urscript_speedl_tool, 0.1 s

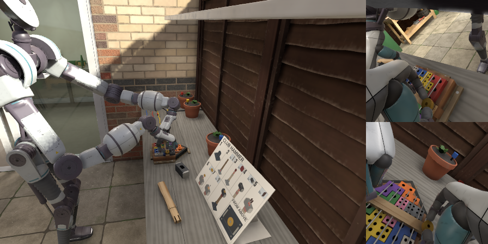R -84 743 1141, 0 100 0, 99 0 16, 10, tips 25 37 133, 27 78 135, 9 56 80. L -112 743 1313, 0 100 2, 33 -2 94, 10, tips 25 -37 133, 27 -78 136, 9 -56 79. Base. Camera 1571, 1 42 91, 100 -2 0

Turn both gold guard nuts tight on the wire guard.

speedl(in_tool([0.004, 0.008, -0.002, 0.01, 0.00, -1.87]), a=5) # right
rq_move(230) # right
set_thumb([0.001, -0.012, 0.001]) # right
set_index([0.000, 0.011, 0.001]) # right
set_middle([0.000, 0.000, 0.000]) # right
speedl(in_tool([0.000, 0.003, -0.003, 0.03, 0.01, -1.85]), a=5) # left
rq_move(229) # left
set_thumb([-0.001, 0.011, 0.001]) # left
set_index([-0.005, -0.013, 0.002]) # left
set_middle([0.000, 0.000, 0.000]) # left
set_base([0.000, 0.000, 0.00])
